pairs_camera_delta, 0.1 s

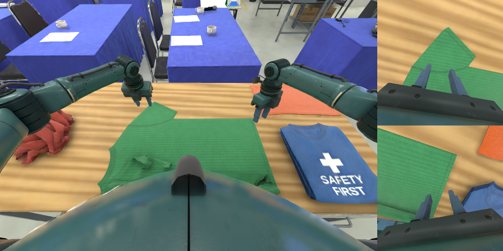R 308 -36 651, 5 73 68, 87 -37 33, 41. L -205 -102 696, 1 46 89, 100 0 -1, 44. Base. Head 0 52. Camera 1404, 0 -62 -79

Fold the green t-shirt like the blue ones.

R: position x=+1 y=-7 z=+0 rotation rx=+0.5 ry=-6.7 rz=-6.6 | L: position x=+1 y=-8 z=+1 rotation rx=+2.0 ry=+0.0 rz=+0.0 grip=-3 | base forward=+0 left=+0 turn_left=+0.0 | head pan=+0.1 tilt=+0.0
